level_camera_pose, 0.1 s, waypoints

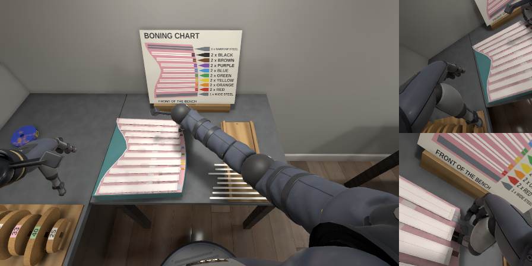R -70 664 535, -4 100 0, 12 0 99, 3, tips 18 33 106, 18 59 108, 7 44 67, -10 41 60, -21 41 54. L -338 435 210, 0 100 0, 22 0 -98, 96, tips 15 12 123, 21 -106 124, 4 -106 125, -13 -107 122, -28 -104 102. Base. Head -13 53. Camera 1469, 0 80 60, 100 0 0
R482666384496600500512500599003t500500500i500500500m500500500r500500500l500500500 L415609303500600500522500402096t500500500i500500500m500500500r500500500l500500500 B500500500 E500500

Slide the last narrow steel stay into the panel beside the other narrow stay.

R483666384496600500512501599004m500500504r500499502l500500501 L416609303 E501500
